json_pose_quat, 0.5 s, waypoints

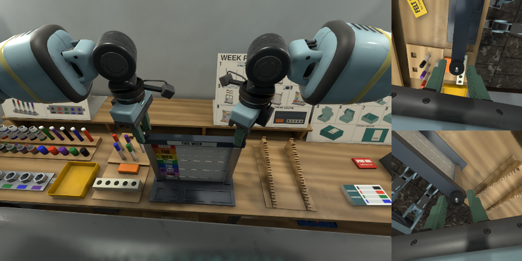R 398 -100 292, -1 0 -100, 83 -56 -1, 36. L 394 170 292, -1 0 -100, -99 10 1, 36. Base. Head 4 48. Camera 109 5 628, 67 5 -74, 7 -100 0
{"right": {"position": [0.398, -0.100, 0.292], "rotation": [0.002, -0.883, -0.469, 0.005], "gripper": 0.036}, "left": {"position": [0.394, 0.170, 0.292], "rotation": [0.005, 0.671, -0.742, -0.004], "gripper": 0.036}, "base": [0.000, 0.000, 0.000], "head": [0.068, 0.837]}

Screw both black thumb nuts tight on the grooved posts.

{"right": {"rotation": [0.002, -0.840, -0.543, 0.004], "gripper": 0.016}, "left": {"rotation": [0.003, 0.733, -0.680, -0.007], "gripper": 0.016}, "base": [0.000, 0.000, 0.001]}
